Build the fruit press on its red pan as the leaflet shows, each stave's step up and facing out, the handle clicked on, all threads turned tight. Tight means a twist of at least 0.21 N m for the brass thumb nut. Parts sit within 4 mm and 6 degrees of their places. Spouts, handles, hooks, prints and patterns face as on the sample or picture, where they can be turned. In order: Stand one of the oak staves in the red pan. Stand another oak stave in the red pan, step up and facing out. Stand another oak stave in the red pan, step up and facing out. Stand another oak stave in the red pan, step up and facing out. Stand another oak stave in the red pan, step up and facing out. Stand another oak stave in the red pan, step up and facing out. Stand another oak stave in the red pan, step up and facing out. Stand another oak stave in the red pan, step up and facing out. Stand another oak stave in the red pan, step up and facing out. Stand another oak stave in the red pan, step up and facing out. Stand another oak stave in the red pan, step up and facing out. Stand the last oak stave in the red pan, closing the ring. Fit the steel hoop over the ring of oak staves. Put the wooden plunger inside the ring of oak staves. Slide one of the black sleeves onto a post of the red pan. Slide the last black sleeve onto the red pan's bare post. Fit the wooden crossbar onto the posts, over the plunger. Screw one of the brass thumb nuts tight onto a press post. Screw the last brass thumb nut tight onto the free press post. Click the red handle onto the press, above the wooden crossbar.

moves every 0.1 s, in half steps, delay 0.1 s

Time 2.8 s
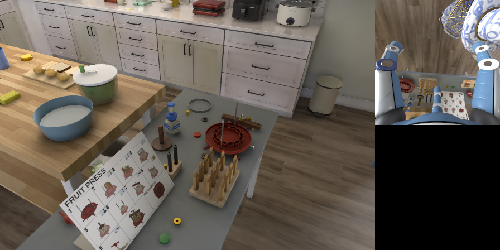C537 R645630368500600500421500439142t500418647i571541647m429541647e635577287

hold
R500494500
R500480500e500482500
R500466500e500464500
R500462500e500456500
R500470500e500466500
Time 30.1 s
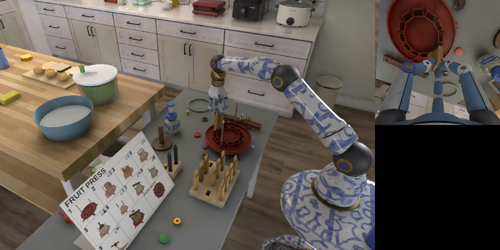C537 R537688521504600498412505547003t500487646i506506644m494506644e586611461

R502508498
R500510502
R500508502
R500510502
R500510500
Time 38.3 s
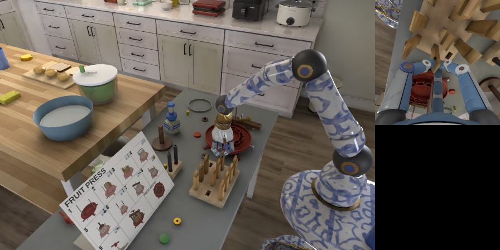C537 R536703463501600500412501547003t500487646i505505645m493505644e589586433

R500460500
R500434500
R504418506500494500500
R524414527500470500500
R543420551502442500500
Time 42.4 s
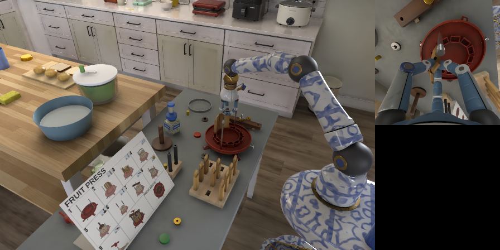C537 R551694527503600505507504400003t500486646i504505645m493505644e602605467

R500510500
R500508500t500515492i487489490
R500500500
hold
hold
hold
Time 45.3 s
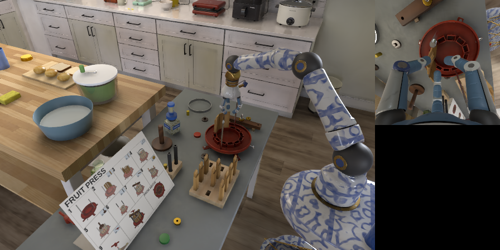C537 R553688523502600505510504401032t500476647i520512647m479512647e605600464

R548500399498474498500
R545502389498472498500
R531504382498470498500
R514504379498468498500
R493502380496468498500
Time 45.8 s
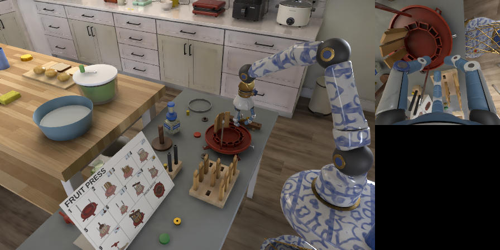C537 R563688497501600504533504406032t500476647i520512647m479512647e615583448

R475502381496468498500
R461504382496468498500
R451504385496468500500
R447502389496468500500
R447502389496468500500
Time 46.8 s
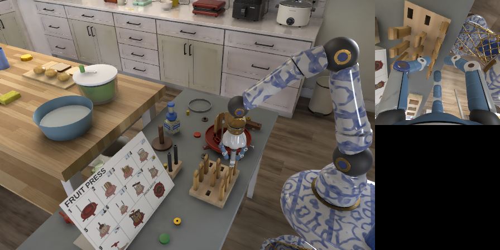C537 R542689436501600501580500440032t500476647i520512647m479512647e607577430

R467506428496478502500
R479516457
R491524483498496500500
R498520496500498500500
R500508500
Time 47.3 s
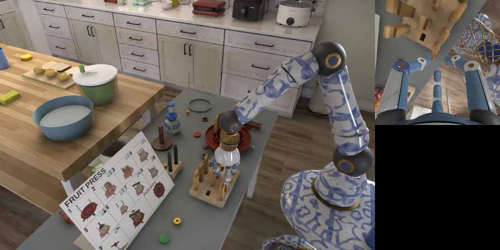C537 R535693420500600500588500453032t500476647i520512647m479512647e599580430

hold
hold
hold
R500512500
R500524500
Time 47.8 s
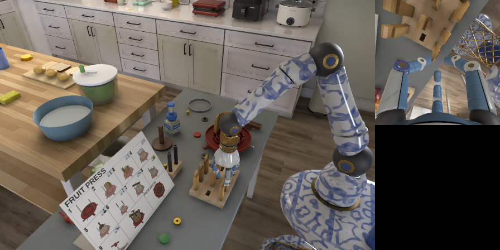C537 R535694420500600500588500453032t500476647i520512647m479512647e598580430

R500532500
R502530500
R500526500
R500520500
hold
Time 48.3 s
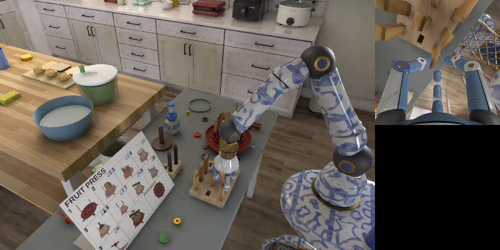C537 R535701420500600500589500454032t500476647i520512647m479512647e594583432

R500502500
R500500500
Rt500506500i496497500m505498500
hold
Rt500506500i496497500m505497500
R500500500t500506500i495498500m505497500
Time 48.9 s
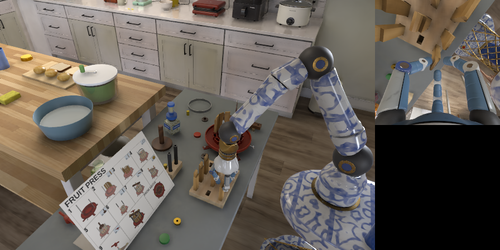C537 R535702420500600500588500453025t500480647i518510647m482511647e593583432

Rt500506500i495498500m505497500
Rt500506500i495498500m505497500
Rt500506500i495497500m505497500
Rt500502499i499499499m502498499
Rt500507496i493495496m508494495
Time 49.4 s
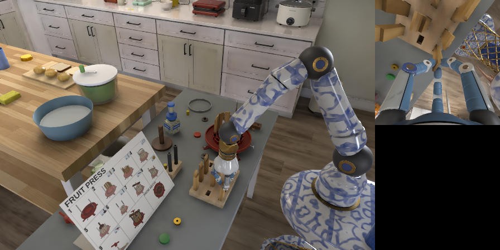C537 R535702420500600500589500453012t500487648i512508647m488508648e593583432

Rt500513493i486491491m515490490
Rt500516490i483488488m518488487
Rt500516491m515489489
Rt500516491m513489490
Rt500516492i488490491
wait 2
R502482500
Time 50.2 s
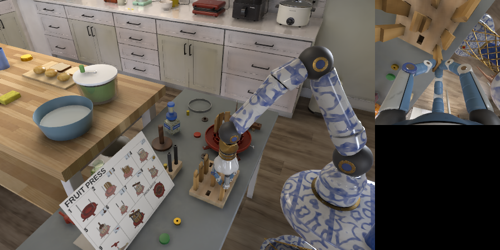C537 R535702420500600500588500453004t500488646i506507644m494507644e593583432

R502462500
R502436500
R500416500
R500396504500504500500t500516491i488489492m512488491
R499386514498512498500
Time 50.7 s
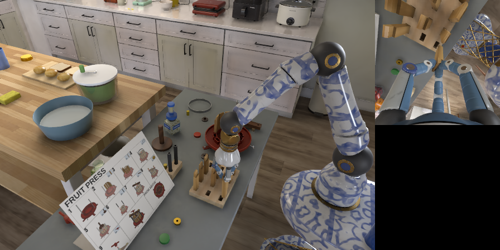C537 R535690420499600500588501453004t500488647i506507644m494507644e601579429

R491394545498536498500
R483416577500564498500
R477448606500584498500i487490490m513489490
R473472620500596498500
R474486626500602498500
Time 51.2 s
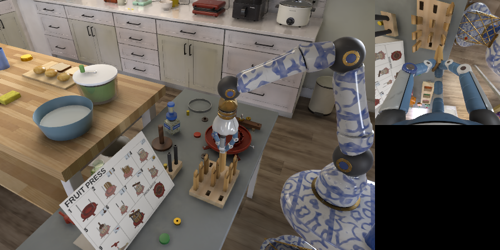C537 R532666435500600500562500422003t500488647i506506644m494506644e608575426

R480490626502602498500
R488490625502602498500
R494490625502602498500
R502490624502602498500
R510490624504600498500
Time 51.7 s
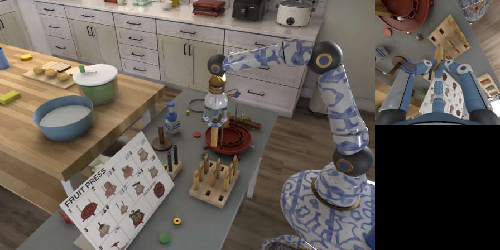C537 R527663468502600499474499403003t500488647i506506644m494506644e600582437

R518490623504600498500
R522490623504600498500
R523492617504596498500
R523494607504586498500
R517506579504566500500
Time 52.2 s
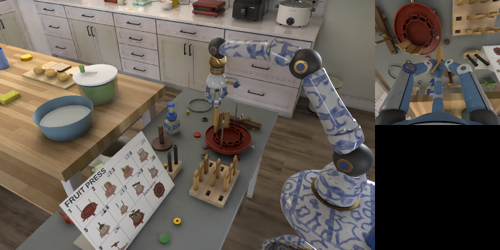C537 R532661500504600499408503461003t500488647i506506644m494506644e593593449

R511524551502544500500
R504556526502522500500
R501586510
R498596500
R498590498
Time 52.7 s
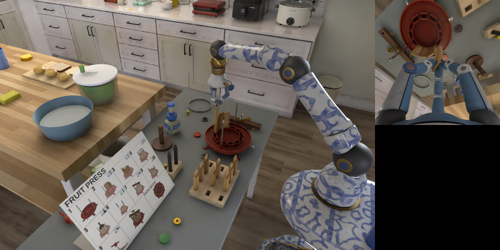C537 R535672512504600499400504496003t500488647i506506644m494506644e590601456

R498570498
R500546498
R502522500
Ri488490491
hold
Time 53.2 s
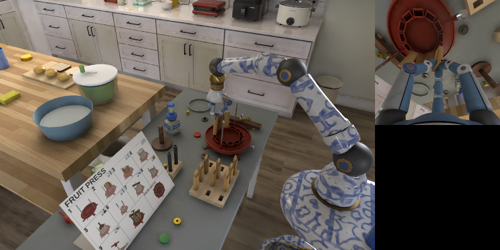C537 R535688512504600500400504496003t500488647i506506644m494506644e589604457

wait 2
R500500500
R502504498500500498500
R502506498500500496500
R502508500
R500510502500500498500
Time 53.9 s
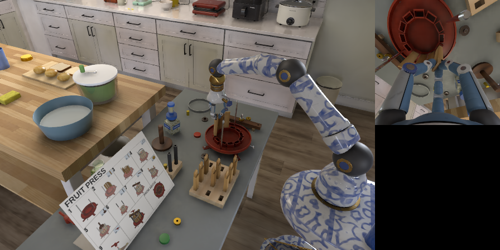C537 R535689512505600500400505496003t500488647i506506644m494506644e588604457

R500510502
R500510500
R500510500
R500510500
R500510500
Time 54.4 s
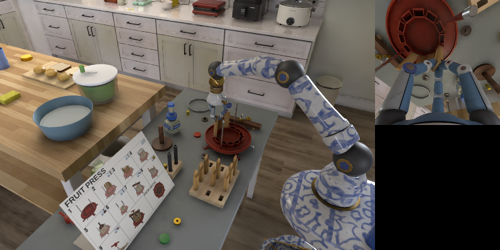C537 R535691512506600500400506496003t500488647i506506644m494506644e588605458

R500510498
R500510500
R500510500
R500510500
R500508500
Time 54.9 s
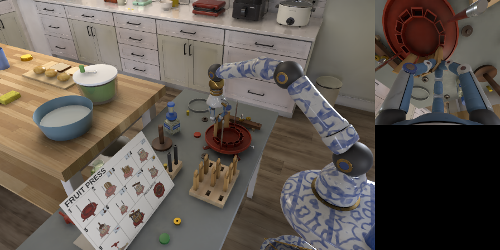C537 R535694512506600500400506496003t500488647i506506644m494506644e587606458

R500506500
hold
hold
R500500500
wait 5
Rt500508496i494494496m507494496
Rt500501500i499500500m501500500
Rt500499500i501500500m499500500
R500500500t500499500i501501500m499501500
Rt500498499i502501499m498501499
Rt500498499m498501499
Rt500491499i509504501m491504501
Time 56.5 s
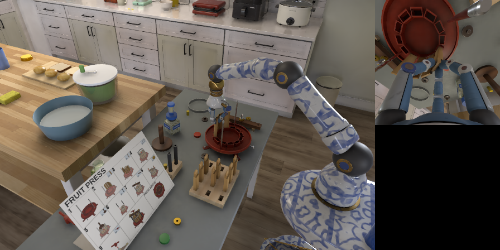C537 R535695512506600500400506496008t500486647i508508645m493508645e587607458

Rt500491500i511504502m489504502
Ri510503502m490503502
Rm494502501
Ri503501501m497501501
hold
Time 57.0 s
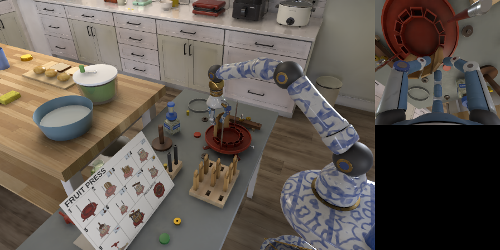C537 R535695512506600500400506496029t500476647i519512646m481512646e587607458

Rm499500500
Ri501500500
hold
Rm499500500
hold
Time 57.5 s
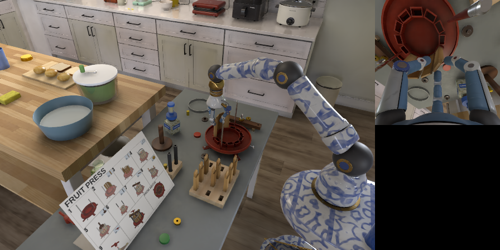C537 R535695512506600500400506496031t500476647i520512647m480512646e587607458

R500486500
R502462500
R493444488500502500500
R480440471500506500500
R459454446500510500500
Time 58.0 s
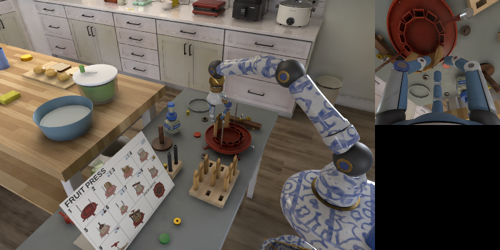C537 R535688511506600500400506496032t500476647i521512646m479512646e588604457

R441480420500516500500
R447500397502522502500
R477508383502528504500
R521506380500530504500
R559506390500532504500
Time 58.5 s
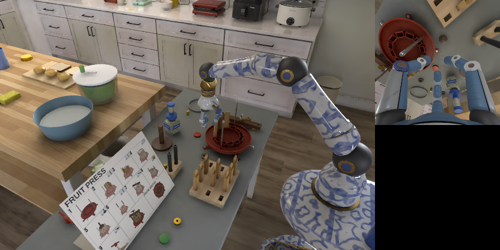C537 R524684490504600501401504513032t500476647i521512646m479512646e585596445

R582508401500532502500
R592508406498530502500
R585516415498526502500
R570532430498522502500
R547542453498516500500
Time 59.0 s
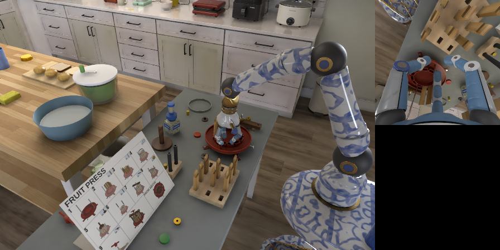C537 R543686463500600501408500540032t500476647i521512646m479512646e601578427

R523542479
R506532494
R500516500500500500500
hold
hold
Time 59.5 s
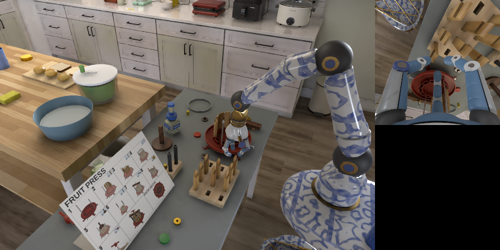C537 R549695457500600500411500546032t500476647i521512646m479512647e602577425

hold
hold
R500500500
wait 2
R502518500
R502534500
R500540500
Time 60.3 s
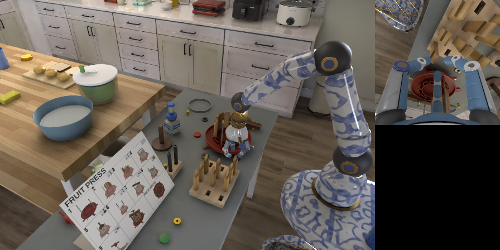C537 R549697457500600500411500546032t500476647i521512646m479512647e601578426

R500534500
R500520500
hold
hold
Rt500503500i498499500m502499500
Rt500505500i496498500m504498500
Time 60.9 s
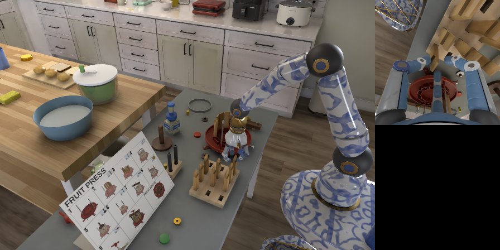C537 R549703457500600500411500546032t500476647i521512646m479512647e597580428

Rt500505500
Rt500505500i496497500m504497500
Rt500505500i496497500m504497500
Rt500505500i496497500m504497500
Rt500505500i496498500m504498500
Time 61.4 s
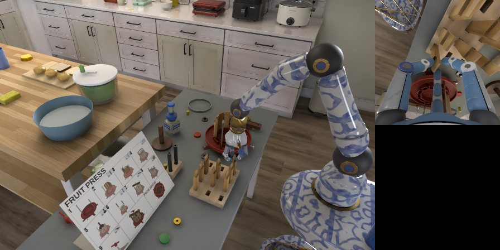C537 R549703457500600500411500546018t500484647i515509647m485509647e597580428

R500502500t500505500i495498500m505498500
Rt500501500i498499500m505498500
Rt500504498i496496497m505497497
Rt500509495i489492493m511492493
Rt500515491i483489488m515489488
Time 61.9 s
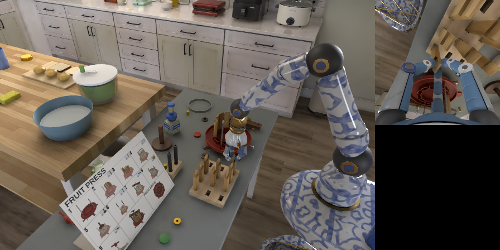C537 R549703457500600500411500546010t500487647i511507646m490507646e597580428

R500500500t500515492m513489490
Rt500516491i489489492m510489492
Rt500515492i491489493
Rm509489493
Ri491488493m509488493
R500496500
R500482500
R502466500500502500500i492488493m508488493
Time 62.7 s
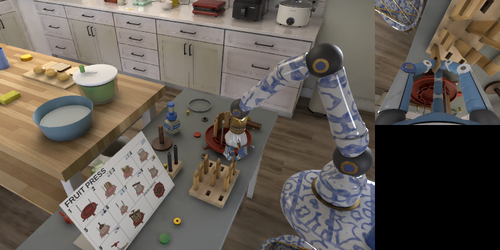C537 R549703457500600500411500546004t500488646i506506644m493506644e597580428

R504448506500508500500
R507438518500520500500i487491491m513491491
R515442541498544500500
R524450563498568500500
R531452580498586502500
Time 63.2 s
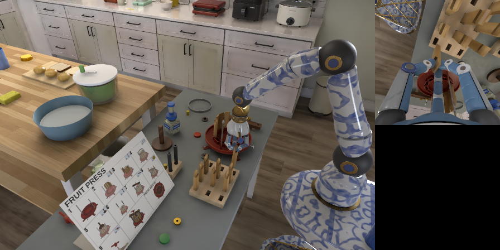C537 R551690461500600500420500560003t500487646i506506644m494506644e604576425

R535450586498596502500
R536448588498598500500
R532448588496598500500
R517448587496600500500
R497450582496600500500
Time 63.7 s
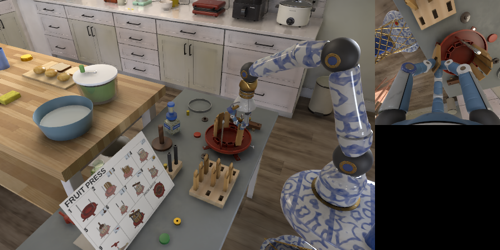C537 R559677483498600499493501600003t500488646i506506644m494506644e607576428

R462450572496596498500i489490491m512490491
R432452562496592498500
R417460547498580500500
R420470535498564500500
R441492522498542500500
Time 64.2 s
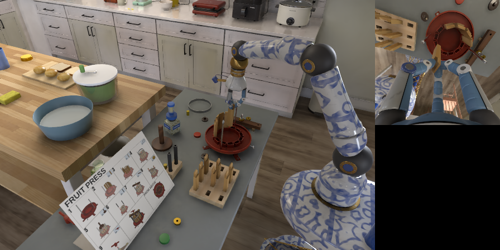C537 R548664501497600498570504571003t500487646i506506644m494506644e595584436

R463522512500526500500
R482558505
R494584502
R498594502
R500588500
